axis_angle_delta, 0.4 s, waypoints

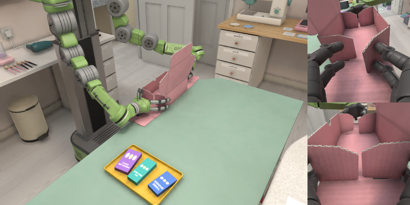R 559 -76 836, -1 99 -17, 100 1 0, 126, tips 18 -75 143, 18 80 141, -18 80 141, -18 -76 144. L 544 168 847, 8 -98 -20, -98 -5 -20, 50, tips 19 33 146, 18 -33 147, -18 -33 147, -18 34 147. Base. Camera 1199 -888 1517, -51 64 -57, 79 61 -3

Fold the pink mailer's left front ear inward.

right position: 0.0 0.0 -0.1; rotation: -0.58 -0.25 0.77 0.2; gripper: 12.5; thumb: -0.1 0.7 0.2; index: 0.0 -1.5 0.6; middle: 0.0 -2.8 0.8; ring: 0.1 3.7 0.7
left position: 1.0 -3.1 0.1; rotation: 0.18 0.98 -0.06 11.3; gripper: 4.9; thumb: 0.0 -0.1 0.1; middle: 0.0 0.0 0.0; ring: 0.0 -0.1 0.0
base: 0.0 0.0 0.0
